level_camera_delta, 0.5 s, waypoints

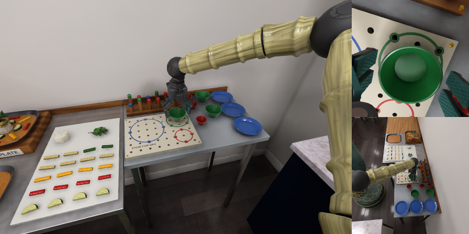R 7 499 654, 0 100 0, 97 0 25, 100. Base. Head -4 39. Camera 546, 0 63 78, 100 0 0

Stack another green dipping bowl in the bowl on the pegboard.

R508483502 B500500500
